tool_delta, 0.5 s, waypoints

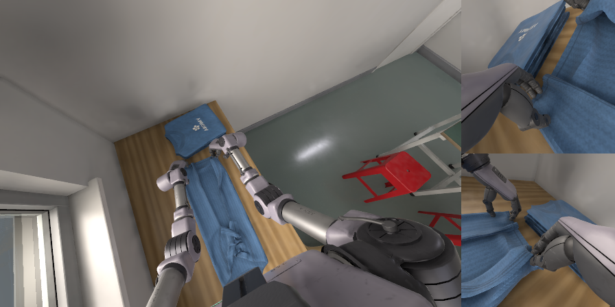R -92 848 317, -12 96 -24, -88 1 48, 0, tips 15 39 125, 21 54 126, 5 53 127, -11 47 121, -28 49 109. L -276 910 241, 0 100 0, -4 0 -100, 44, tips 15 -17 125, 23 -77 126, 5 -77 125, -13 -76 121, -34 -77 109. Base. Camera 936, 0 93 36, 100 0 0

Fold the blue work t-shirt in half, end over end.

R500500500t505541478i498479491m500484492r500500500l500500500 L500500505500500500501t500500500i500500500m500500500r500500500l500500500
